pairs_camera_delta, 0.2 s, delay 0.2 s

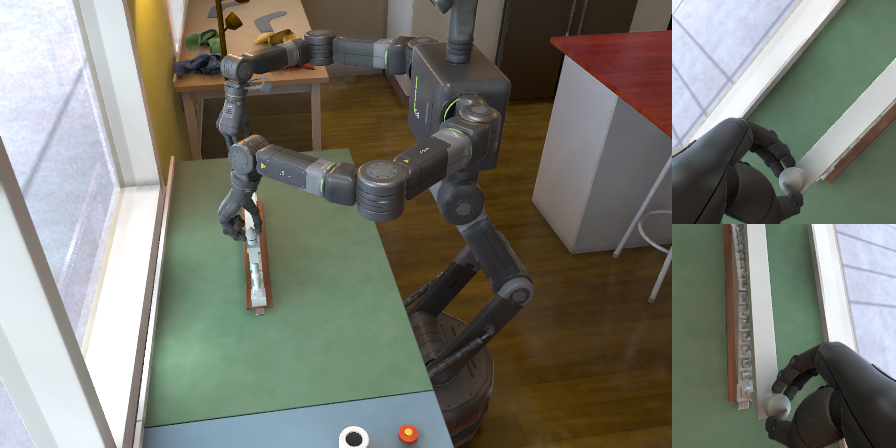R -269 -237 1770, 19 55 81, -45 79 -43, 22, tips 15 28 124, 24 64 125, 6 65 125, -10 42 57, -22 41 52. L -203 19 1423, 38 76 53, 92 -28 -27, 23, tips 16 -28 124, 24 -67 125, 6 -65 125, -10 -42 57, -22 -41 52. Base. Camera 1893, 0 -80 -59

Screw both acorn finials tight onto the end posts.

R: position x=-2 y=+0 z=+3 rotation rx=+0.2 ry=+40.2 rz=+29.7 grip=-15 thumb thumb_x=+1 thumb_y=+8 thumb_z=-2 index index_x=-1 index_y=-1 index_z=+0 middle middle_x=+0 middle_y=-3 middle_z=-2 ring ring_x=+0 ring_y=+0 ring_z=+1 little little_x=+0 little_y=+0 little_z=+0 | L: position x=+3 y=-1 z=+2 rotation rx=+0.8 ry=+39.7 rz=+29.4 grip=-15 thumb thumb_x=+0 thumb_y=-7 thumb_z=-2 index index_x=+0 index_y=+4 index_z=-1 middle middle_x=+0 middle_y=+2 middle_z=-1 ring ring_x=+0 ring_y=+0 ring_z=+0 little little_x=+1 little_y=+1 little_z=+1 | base forward=+0 left=+0 turn_left=+0.0
